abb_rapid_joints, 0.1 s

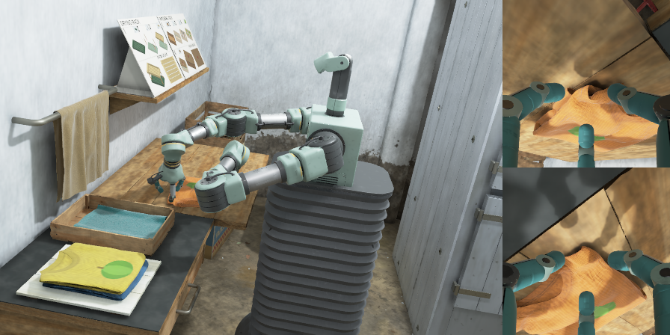R joints 87 -15 -103 45 -139 117 -95, 579 45 859, 12 -37 -92, 43 -82 39, 51, tips 0 -33 147, 29 17 147, -29 17 147. L joints 68 30 -83 132 -152 95 144, 391 6 856, 22 -38 -90, 33 90 -30, 51, tips 0 33 147, 29 -16 147, -29 -17 147. Torso joints 328. Base. Camera 128 1607 1593, 9 -93 -35, -98 -14 11
T_ROB_R: MoveAbsJ [87.2,-15.4,-103.2,45.0,-139.1,116.6,-94.7], vmax, fine, tool0;
T_ROB_R: g_MoveTo 50.7;
T_ROB_R: Set_thumb [0.0,-33.2,146.6];
T_ROB_R: Set_index [28.8,17.1,146.7];
T_ROB_R: Set_middle [-28.7,17.0,146.9];
T_ROB_L: MoveAbsJ [68.5,29.6,-83.0,131.6,-152.0,94.7,144.1], vmax, fine, tool0;
T_ROB_L: g_MoveTo 50.8;
T_ROB_L: Set_thumb [0.0,33.2,146.5];
T_ROB_L: Set_index [28.8,-16.5,146.8];
T_ROB_L: Set_middle [-29.3,-16.8,146.9];
Set_torso [327.7];
Set_base [0.0,0.0,0.0];

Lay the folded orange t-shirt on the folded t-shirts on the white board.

T_ROB_R: MoveAbsJ [88.3,-14.3,-100.7,46.2,-139.0,116.6,-89.7], vmax, fine, tool0;
T_ROB_R: g_MoveTo 50.2;
T_ROB_R: Set_thumb [0.0,-33.6,146.6];
T_ROB_R: Set_index [28.4,17.0,146.6];
T_ROB_R: Set_middle [-28.3,16.9,146.8];
T_ROB_L: MoveAbsJ [72.8,28.2,-83.8,132.4,-148.9,98.2,141.4], vmax, fine, tool0;
T_ROB_L: g_MoveTo 51.2;
T_ROB_L: Set_thumb [0.0,33.9,146.7];
T_ROB_L: Set_index [29.3,-16.6,146.6];
T_ROB_L: Set_middle [-29.4,-17.0,146.8];
Set_base [0.0,-0.1,0.0];
